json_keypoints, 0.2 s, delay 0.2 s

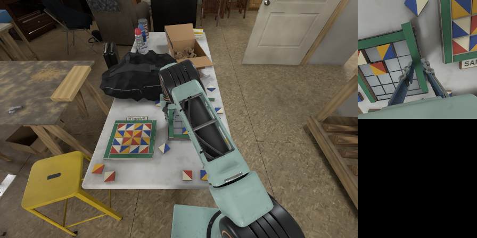R 604 246 59, -1 -1 -100, -15 99 -1, 24. Base. Camera -2 142 800, 64 6 -77, 9 -100 0
{"arm": {"points": [605.4, 246.8, 179.3, 607.4, 224.3, 59.4, 601.0, 267.4, 59.2]}, "base": [0.0, 0.0, 0.000]}

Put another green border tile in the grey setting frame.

{"arm": {"points": [615.3, 243.4, 173.7, 617.2, 223.3, 53.9, 613.5, 261.9, 53.6]}, "base": [-0.1, 0.0, 0.000]}
